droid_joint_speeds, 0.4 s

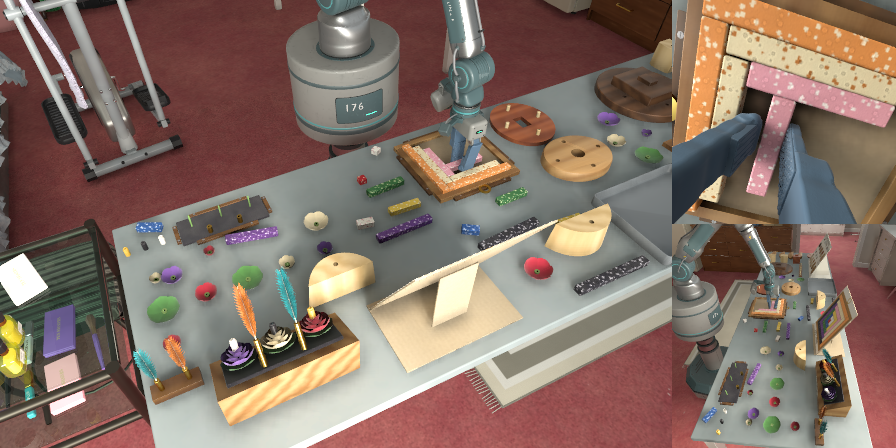R joints -19 41 115 -2 24 -77, 493 142 20, 1 1 -100, -99 -15 -1, 22. Torso joints 161. Base. Camera 1384 -395 860, -67 15 -73, 27 96 -5

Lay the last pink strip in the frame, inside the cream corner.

[0.00, -0.02, 0.01, 0.00, 0.01, 0.00, 0.75, 0.000, 0.000, 0.000, 0.000]
